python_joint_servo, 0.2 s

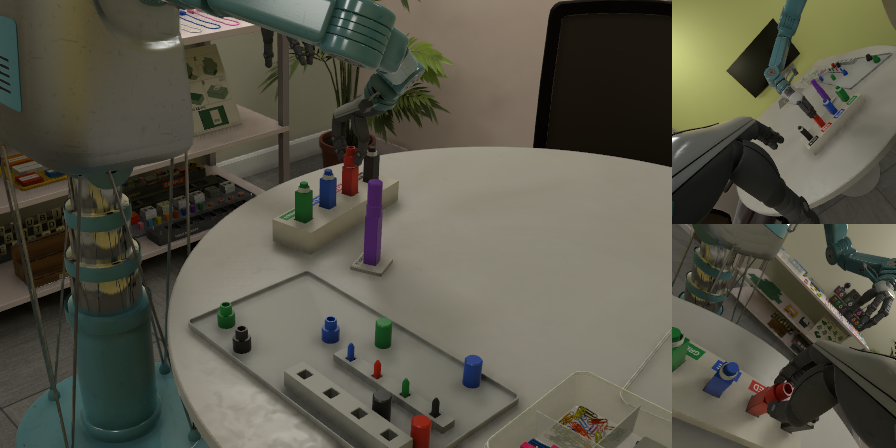R joints 69 69 -92 98 116 -51 -78, 387 -300 124, 0 -1 -100, 3 100 -1, 20, tips 14 28 124, 21 63 126, 4 62 125. L joints 61 24 -60 88 90 -60 -41, 479 -11 234, 1 -26 -97, -4 97 -26, 96, tips 15 12 123, 21 -106 124, 4 -106 125. Torso joints 352. Base. Camera -721 -1360 747, 64 63 -45, 71 -70 2
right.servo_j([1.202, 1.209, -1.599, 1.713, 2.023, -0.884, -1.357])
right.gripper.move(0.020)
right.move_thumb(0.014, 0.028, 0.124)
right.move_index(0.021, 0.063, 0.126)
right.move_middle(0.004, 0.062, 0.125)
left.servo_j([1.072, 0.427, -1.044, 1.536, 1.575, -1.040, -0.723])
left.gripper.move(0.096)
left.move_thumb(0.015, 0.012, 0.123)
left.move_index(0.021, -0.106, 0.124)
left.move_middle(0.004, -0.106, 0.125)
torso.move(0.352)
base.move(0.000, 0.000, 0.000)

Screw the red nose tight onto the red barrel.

right.servo_j([1.183, 1.310, -1.640, 1.877, 1.801, -0.599, -0.878])
right.gripper.move(0.005)
right.move_thumb(0.016, 0.045, 0.119)
right.move_index(0.020, 0.050, 0.121)
right.move_middle(0.004, 0.056, 0.122)
